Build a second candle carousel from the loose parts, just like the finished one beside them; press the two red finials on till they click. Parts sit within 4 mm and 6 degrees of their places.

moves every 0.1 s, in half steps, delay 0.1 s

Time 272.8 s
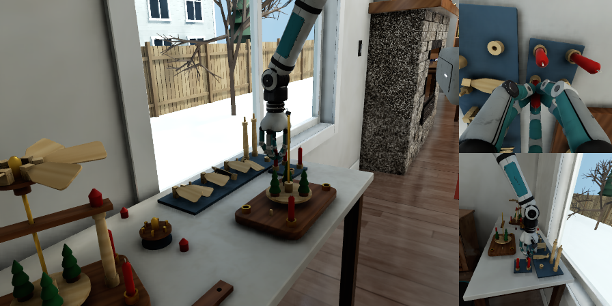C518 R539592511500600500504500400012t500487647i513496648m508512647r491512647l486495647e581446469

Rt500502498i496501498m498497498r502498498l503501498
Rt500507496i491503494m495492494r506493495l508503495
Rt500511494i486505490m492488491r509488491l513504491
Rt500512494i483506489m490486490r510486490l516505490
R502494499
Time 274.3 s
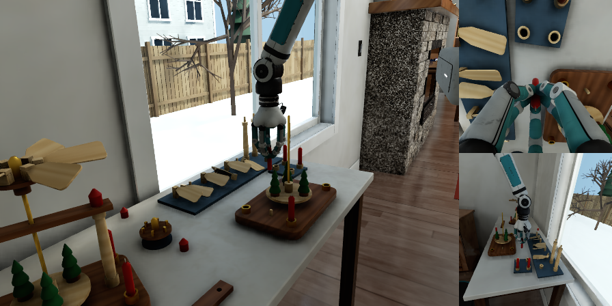C518 R530582486500600500504500400009t500488646i511496647m507510647r492510646l488496647e577435456

R459492391
R459494391
R458492393
R459492394
R461492393
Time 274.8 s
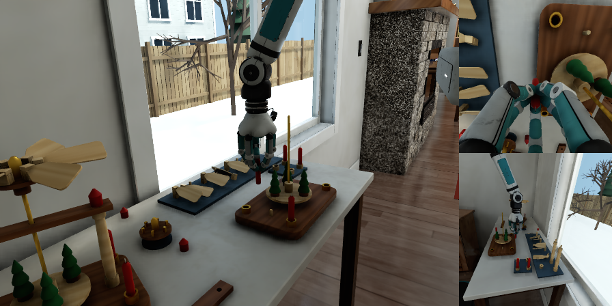C518 R518580456500600501504501400009t500489646i511496647m507510647r492510646l488496647e570432439

R461492397
R471494418
R480500441
R487510465
R494518482
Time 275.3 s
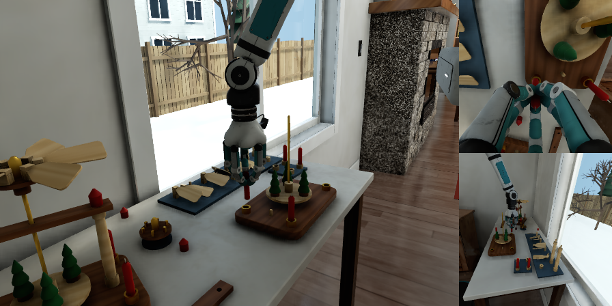C518 R510580433500600500504500400009t500489646i511496647m507510647r492510646l488496647e566432424

R500512493
hold
hold
R504498502
hold
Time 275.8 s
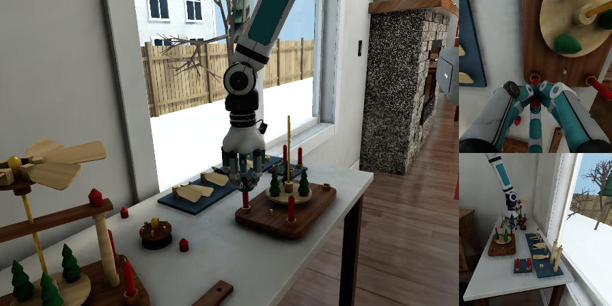C518 R509582432500600500504500400009t500489646i511496647m507510647r492510646l488496647e564434423

hold
R502498503
hold
hold
hold
R503508500
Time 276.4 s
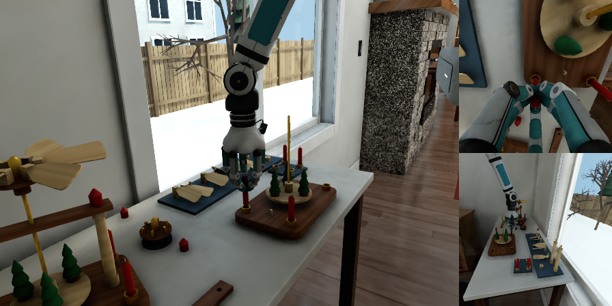C518 R509583432500600500504500400009t500489646i511496647m507510647r492510646l488496647e564434423

R503520500
R503524500
R503522500
R501512502500500500500
hold
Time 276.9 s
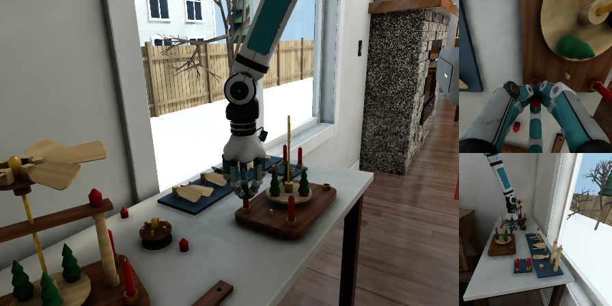C518 R509588432500600500504500400008t500489646i511496647m507510647r492510646l488496647e562438424

hold
Rt500508496i488504493m493489493r506490494l512504493
Rt500503499i496501498m498496498r502496498l504501498
Rt500499500i501500500m500501500r500501500l499500500
hold
Rm500501500r500501500
Rt500499500i501500500m501500500r499501500l499500500
Rt500497499i503499499m502502499r498502499l497499499
Rt500492499i508497499m505505499r495505499l493498499
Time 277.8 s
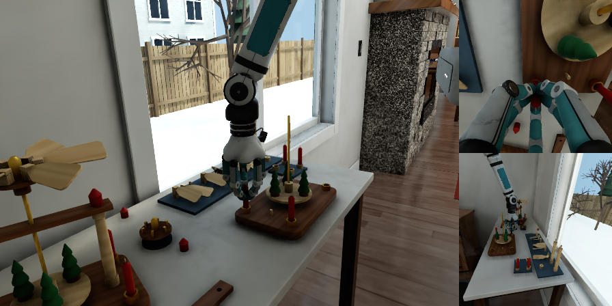C518 R509588432500600500504500400013t500487647i513496647m508512648r491513647l486496647e562438424

Rt500491500i509497499m505507499r495506500l492497500
Ri506498500m504505500r497504500
Rt500497501l497499501
Rr500501500
R503494500
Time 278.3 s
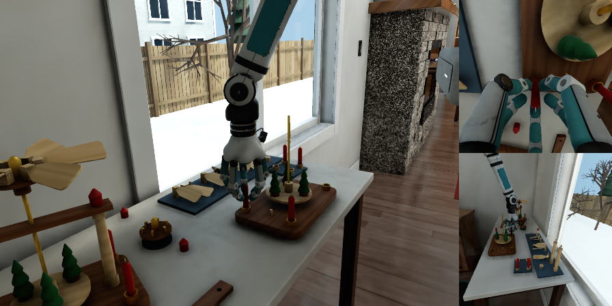C518 R509588432500600500504500400029t500477647i521493646m513518646r487518646l478493647e562438424

R503472500
R503452500
R505454507
R509468516
R514478527
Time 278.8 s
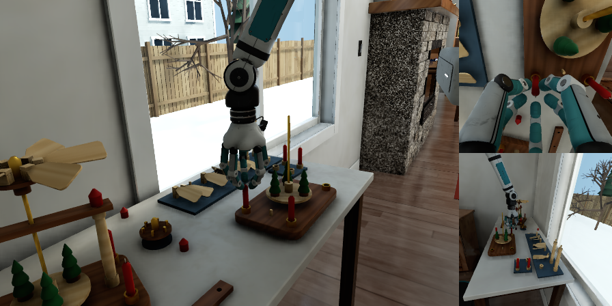C518 R510580433500600500504500400029t500477647i521493646m513518646r487518646l478493647e565433424

R519480540
R530478567
R542478590
R550482602
R555488605
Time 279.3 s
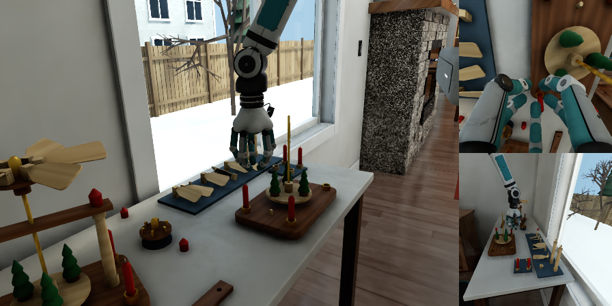C518 R517575450500600500504500400029t500477647i521493646m513518646r487518646l478493647e571428432

R559494603
R562502601
R565506598
R568506596
R570504595
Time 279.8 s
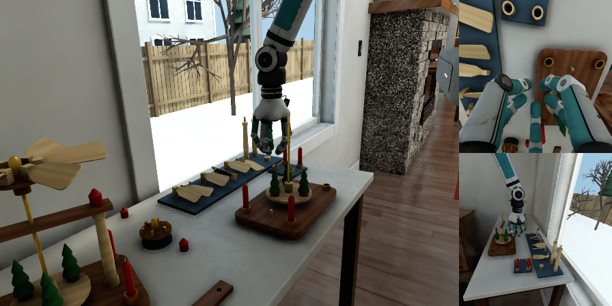C518 R532575476500600499504499400029t500477647i521493646m513518646r487518646l478493647e579426447

R572504594
R573506593
R575510591
R574518590
R570524581
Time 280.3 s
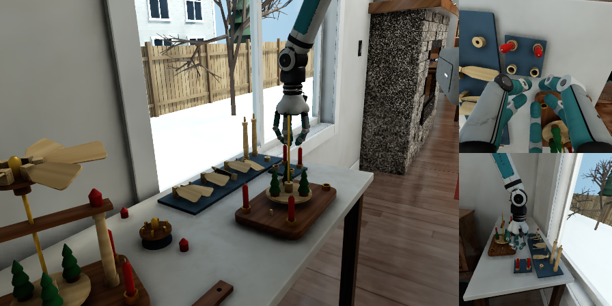C518 R553577505500600499504499400029t500477647i521493646m513518646r487518646l478493647e589428462

R544516548
R515504514
hold
hold
hold
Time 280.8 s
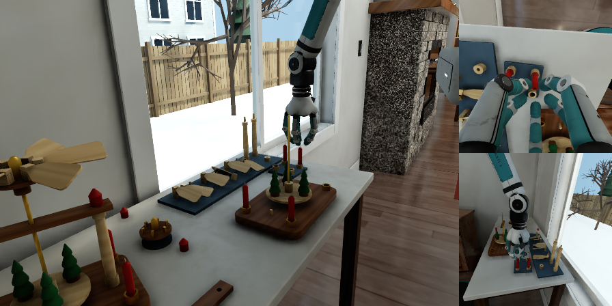C518 R560580513500600500504500400029t500477647i521493646m513518646r487518646l478493647e594432470

hold
R500498497
hold
hold
hold
R499522498
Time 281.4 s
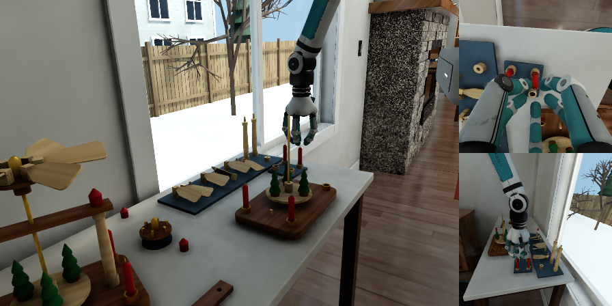C518 R560580513500600500504500400029t500477647i521493646m513518646r487518646l478493647e594432469

R499546498500502500500
R502552499
R502542499
R502524499
hold
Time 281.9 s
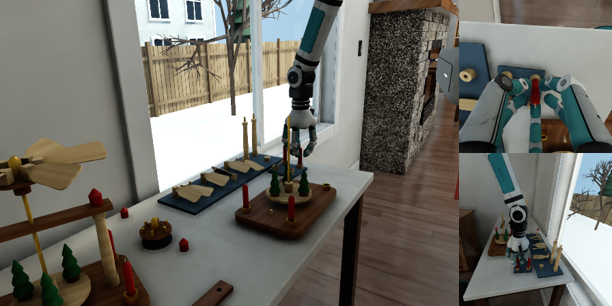C518 R560591513500600499503499400029t500477647i521493646m513518646r487518646l478493647e591439473

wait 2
Rt500504499i498501500m498498500r501498500l504501499
R502498499t500506499i496501500m497496500r502496500l505502499
Rt500505500l505502500
Rt500504500i496501500m497496500r503496500l504501500
Rt500504500i496502500m497496500r503496500l504501500
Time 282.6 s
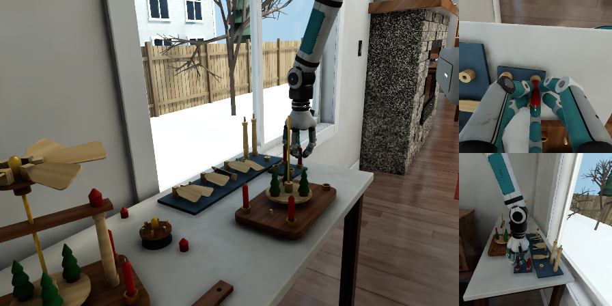C518 R560592513500600500503500400021t500482646i518494646m511515647r488515646l482494646e590440473

Rt500505500i496502500m497496500l505501500
Rt500504500i496502500m497496500r503496500l505502500
Rt500504500i495501500m497496500r503496500l505502500
Rt500499500i495501500m500499500r503496500l503501500
Rt500503499i497501498m497496498r502497498l504501498
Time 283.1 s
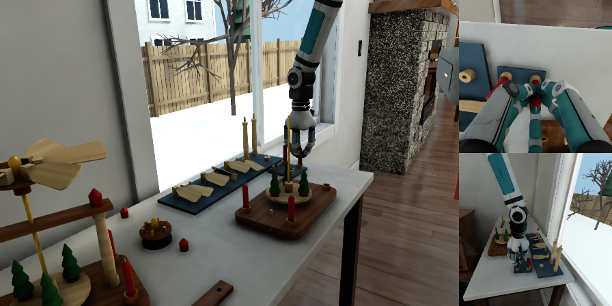C518 R560591513500600500503500400011t500487647i514496647m508511648r492511647l487496647e590440473

Rt500507496i492503494m494491494r506493494l510503494
Rt500512493i486505490m490487490r509489490l515505490
R502488499i485505490m490487489r509488490
R502468499i486505491m490487490r508488491l515505490
R503460490
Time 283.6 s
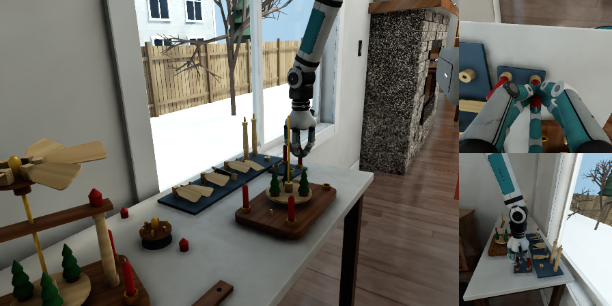C518 R560591513500600500503500400008t500488646i512496646m507510647r493510646l489496647e591439473

R504468475m491487491
R505478448
R509480415
R514482392
R520484380
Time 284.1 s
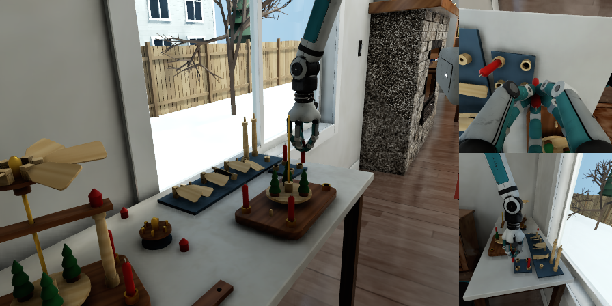C518 R561583502500600500503500400008t500488646i512496646m507510647r493510646l489496646e592430466

R521488377
R521490377
R516490388
R510492404
R507502431
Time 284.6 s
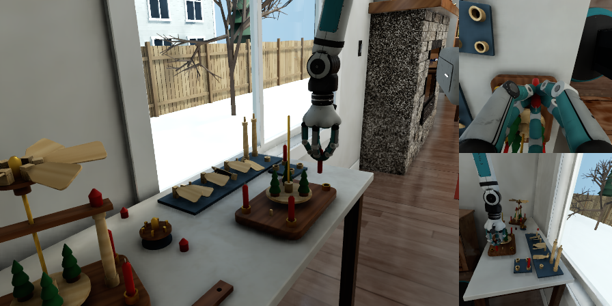C518 R566580469500600501503501400008t500488646i512496646m507510647r493510646l489496646e589420451

R505516462
R504518485
hold
R503500500
hold
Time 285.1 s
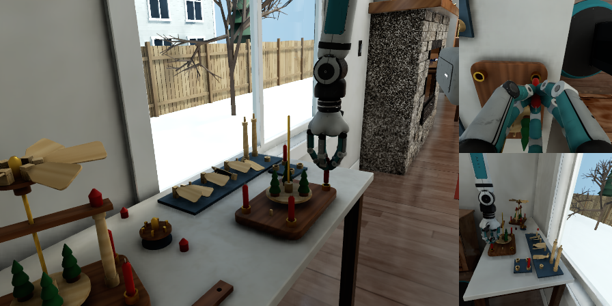C518 R567582459500600500503500400008t500488646i512496646m507510647r493510646l489496646e585420447

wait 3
R503500500
hold
hold
R501498502
hold
R503500500
R503510500
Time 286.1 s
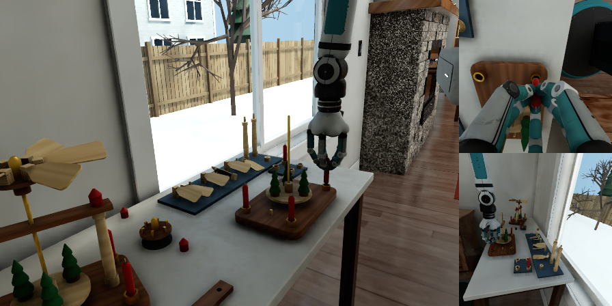C518 R567583459500600500503500400008t500488646i512496646m507510647r493510646l489496646e585420447

R503520500
R503524500
R503522500
R503512500
hold
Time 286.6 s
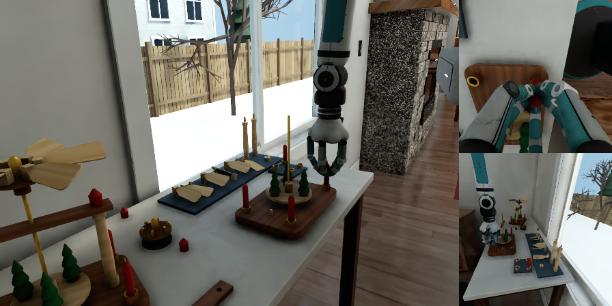C518 R567588459500600500503500400008t500488646i512496646m507510647r493510646l489496646e582425449

hold
Rt500508496i490504494m493490493r506491494l511503493
Rt500503499i497501498m498497498r502497498l504501498
Rt500499500i501500500m500501500r500501500l499500500
hold
Rm500501500r499500500
Rt500499500i501500500m501500500r499500500l499500500
Rt500497500i503499500m502502500r498502500l497499500
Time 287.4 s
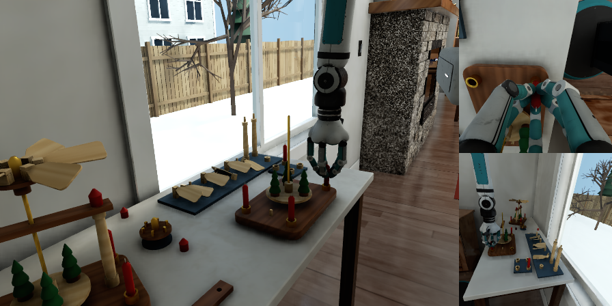C518 R567588459500600500503500400012t500487646i514496646m508512647r491512646l487496647e582425450

Rt500492500i507497500m505506500r496506500l492497500
Rt500492500i508497500r495507500l492497500
Ri505498500r497505500l494498500
hold
hold
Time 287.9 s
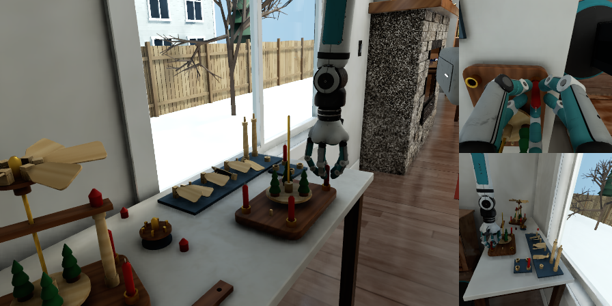C518 R567588459500600500503500400028t500478646i521493646m513518647r487518646l479493646e582425450

R502494499
R500472500
R501452502
R501456509
R499470523
R491480546
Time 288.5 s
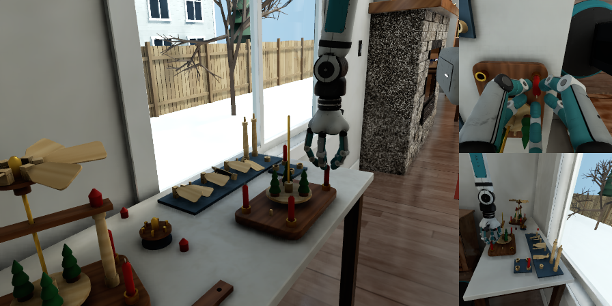C518 R567581460500600500503500400029t500478646i521493646m513518647r487518646l479493647e587419447

R483484569
R473486593
R466486610
R460488619
R458492621
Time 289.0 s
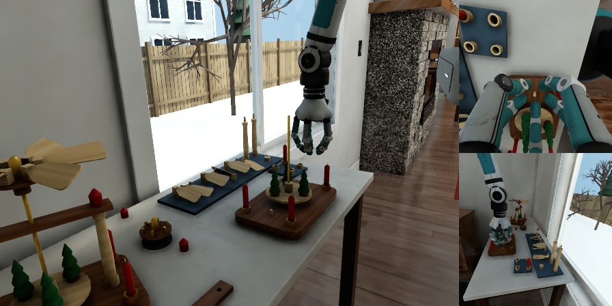C518 R560576481500600500503500400029t500478646i521493646m513518647r487518646l479493647e591420454

R463498620
R468506621
R475520621
R483528610
R492518567
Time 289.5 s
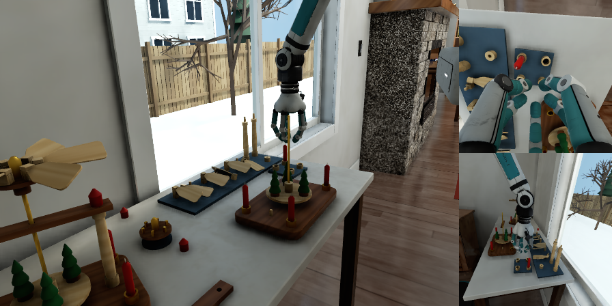C518 R550578514500600499503499400029t500478646i521493646m513518647r487518646l479493647e590434468

R498504521
hold
hold
hold
hold
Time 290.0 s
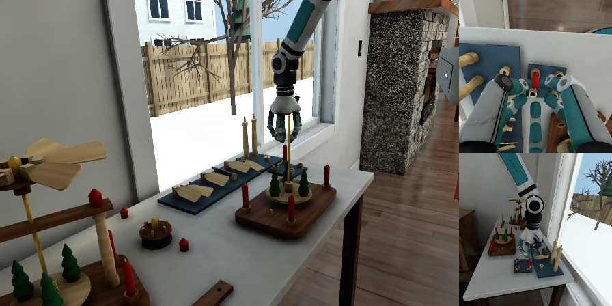C518 R549580523500600500503500400029t500478646i521493646m513518647r487518646l479493647e590439472

hold
R500498497
hold
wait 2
R503522498
R503546498500498500500
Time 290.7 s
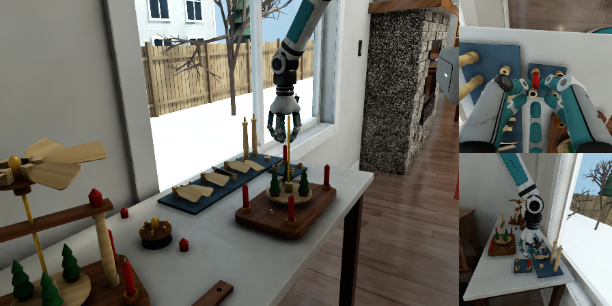C518 R549580523500600500503500400029t500478646i521493646m513518647r487518646l479493647e589439472

R503552498
R502542499
R502524499
hold
hold
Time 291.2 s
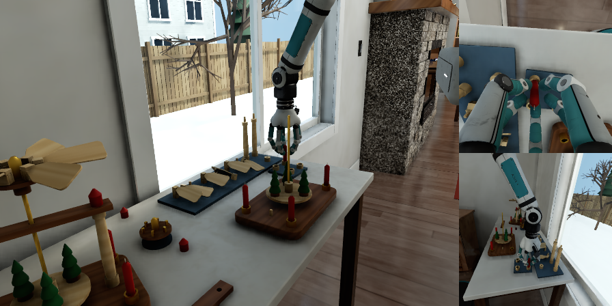C518 R549592523500600500504500400029t500478646i521493646m513518647r487518646l479493647e587447475

hold
Rt500501500m498498499r501499500l501501500
Rt500505500i496501500m496495499r502496500l505502500
hold
Rt500505500m497496500r503496500l505501500
Rt500505500i496501500m497496500r503496500l505502500
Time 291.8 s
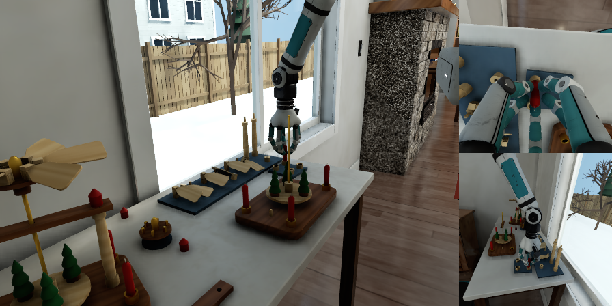C518 R549592523500600500504500400020t500482646i518494646m510514646r489515646l483494647e587447475

Rt500505500i496501500m497496500r503496500l505502500
Rt500505500i496502501m497496500r503496500l505502500
Rt500505500i496502500m497496500r503496500l506502500
Rt500500499i495502500m500500499r501499500l501500500
Rt500499499i494502500m500500499r500500499l500500499
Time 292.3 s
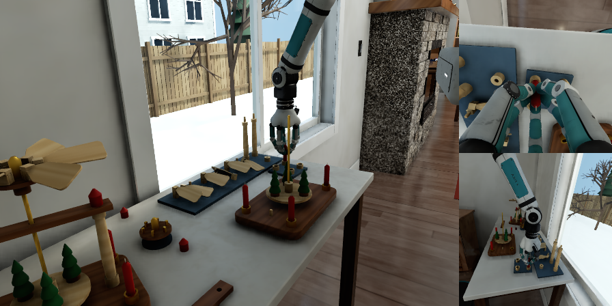C518 R549591523500600500504500400011t500487648i514496647m508511648r492511648l487496648e587447475

Rt500505498i496501498m496495497r503496497l507502497
Rt500509496i492503494m493490494r507491494l513504493
Rt500510496i489503492m492488493r508489493l515505492
hold
R502496499m492489493
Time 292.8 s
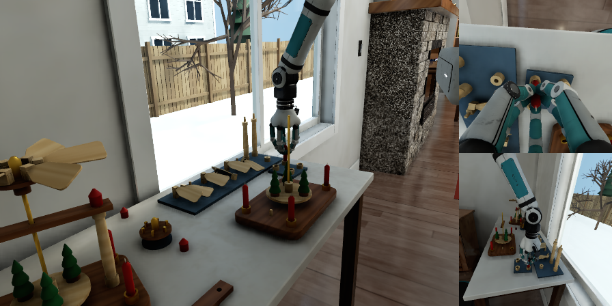C518 R549592523500600500504500400009t500488647i512496647m508510647r493511647l488496647e587447475

R502478499
R500462497t500509495
R499464488
R499474474
R495478447i490504494
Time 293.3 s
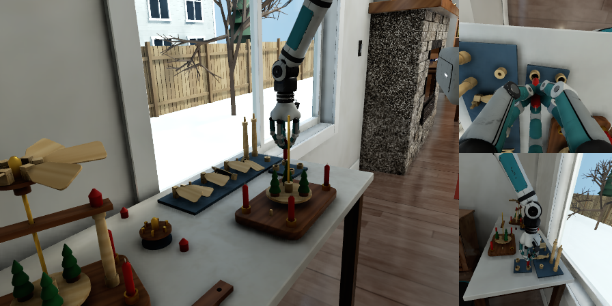C518 R549585521500600500504500400009t500488647i512496647m507510647r493511647l488496647e588442473

R492476420
R488476400
R487480392
R487486389
R485490393
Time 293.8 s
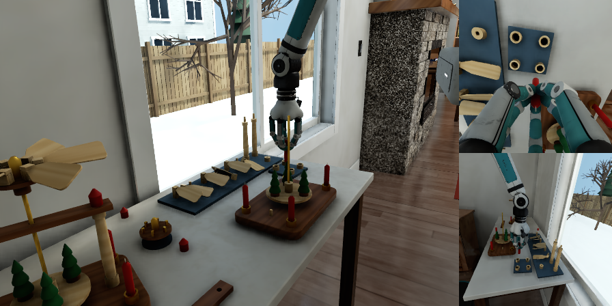C518 R546580497500600500504500400009t500488647i512496647m507510647r493511647l488496647e585431462

R487496409i491503495m492488492
R489502429
R494512457t500511494i489503494m491487491r508488493l515504491
R498520480
R501514494
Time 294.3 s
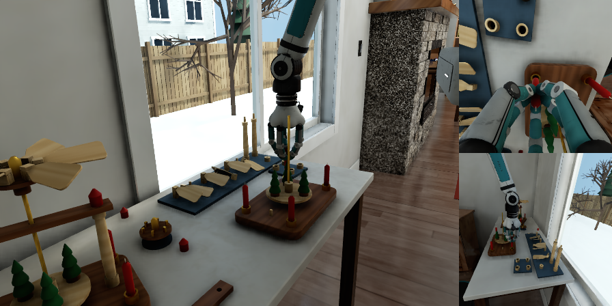C518 R542581477500600500504500400009t500488647i512496647m508510647r493511647l488496647e581427451

Ri490504494
R503498500
hold
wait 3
R504498502
hold
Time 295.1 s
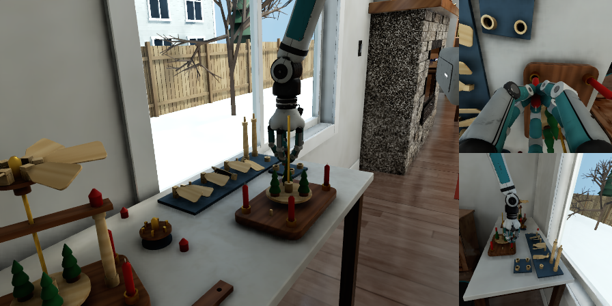C518 R542582477500600500504500400009t500488647i512496647m508510647r493510647l488496647e580428451

hold
hold
R499500498
R497504500t501511494i491503495m490487491
R499512498
R500518500
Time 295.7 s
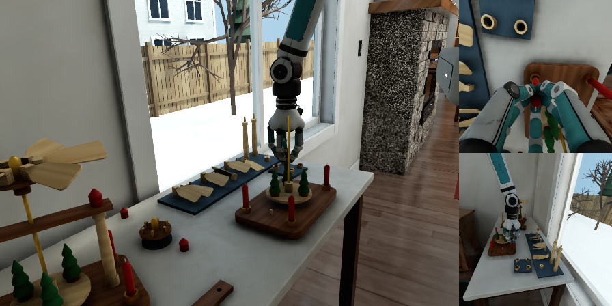C518 R542583477500600500504500400008t500488647i512496647m508510647r493510647l488496647e579429452

R501522502
R503520500
R503512500t501511494
Rt501512494r508488492
Rt501513493i490504494m489486490r509487491l516505490
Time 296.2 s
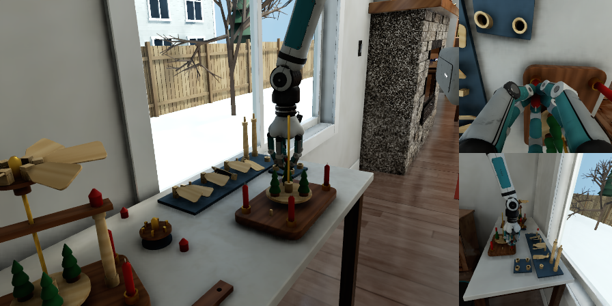C518 R542588477500600500504500400008t500488647i512496647m508510647r493510647l489496647e577433453

Rt501514492i488504493m489484488r510486490l518506489
Rt501510494i491503495m491488492r507489493l514504492
Rt500503499i497501499m497496498r502496498l505501498
Rt500499500i501500500m500501500r499500500l499500500
Rr499501500l499500500
Rt500499500m500501500
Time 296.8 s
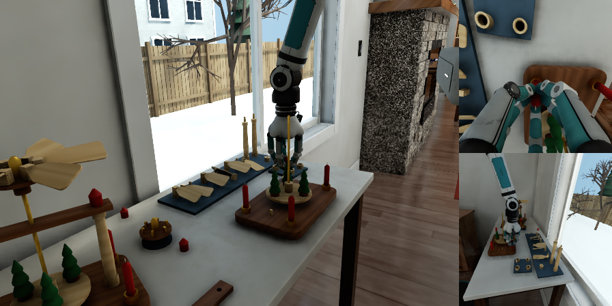C518 R542588477500600500504500400010t500487648i513496647m508511648r492511647l488496648e577433453

Ri501500500m501501500r499501500l499500500
Rt500497499i503499499m502502499r498502499l497499499
Rt500493499i507498499m504505499r496505499l493498499
Rt500490499i509497499m505507499r495507499l491497499
Rt500490500i510496500m506508500r494508500l490497500
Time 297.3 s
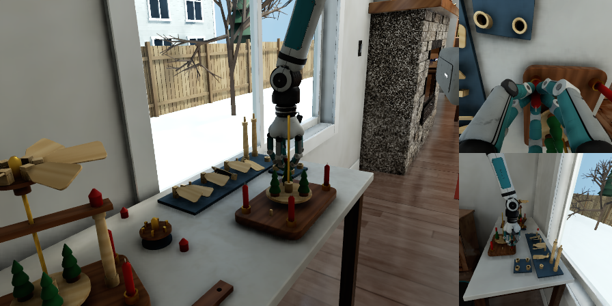C518 R542588477500600500504500400015t500485647i515495647m509513647r491513647l486495647e577433453

R502498499i506498501m504506500
hold
R503494500
R503472500
R501452502
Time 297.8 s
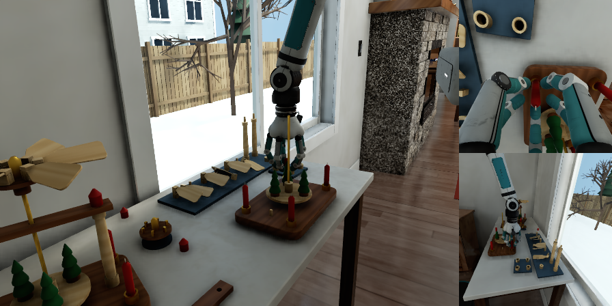C518 R542588477500600500504500400036t500474647i525492647m515521646r485521646l475492647e577432453

R493454507
R482466516
R463464534
R443456555
R435452574
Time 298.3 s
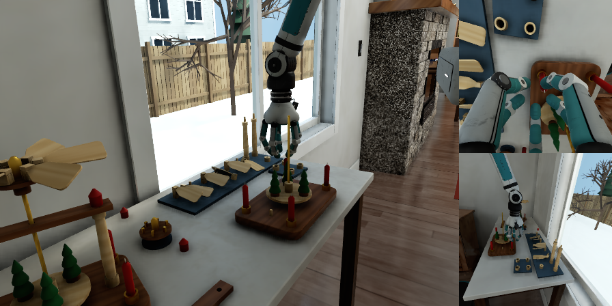C518 R537577481500600500504500400036t500474647i525492647m516521646r485521646l475492647e581427451

R435452585
R442454595
R453452602
R465450606
R475450606
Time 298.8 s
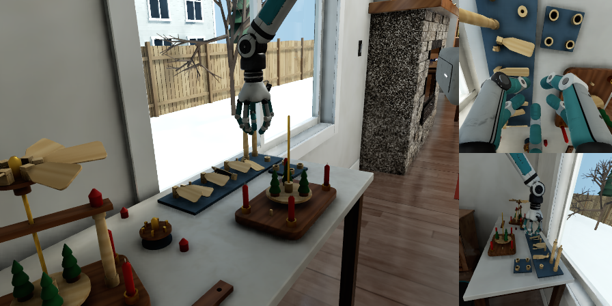C518 R520564505501600500504499400036t500474647i525492647m516521646r485521646l475492647e580434458

R485460606
R491472605
R495492597
R498506583
R499506547
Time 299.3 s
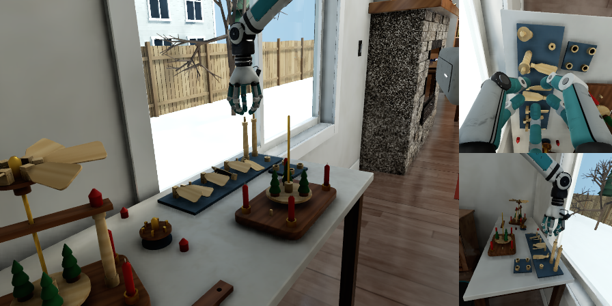C518 R515556534500600499504499400036t500474647i525492647m515521646r485521646l475492647e580448469

R500500514
hold
hold
hold
hold
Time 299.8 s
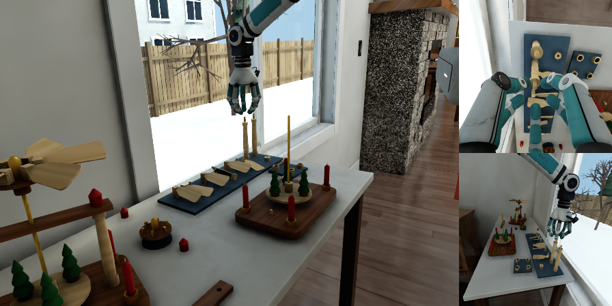C518 R515557540500600500504500400036t500474647i525492647m515521646r485521646l475492647e580453472

hold
R500498497
hold
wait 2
R503528498
R503558498
